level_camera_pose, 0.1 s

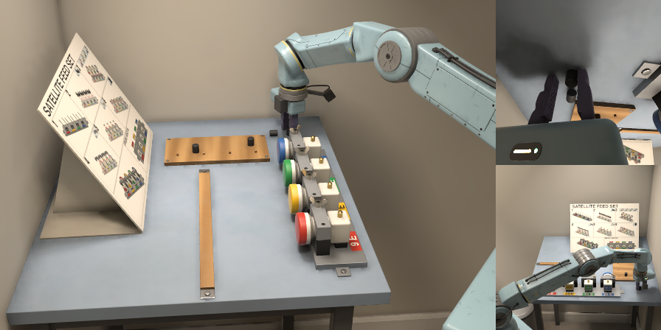R 104 676 1359, 0 100 0, 44 0 -90, 28. Base. Camera 692, 0 49 87, 100 1 0
R526669590500600500544500410028 B500500500

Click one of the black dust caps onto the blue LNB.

hold
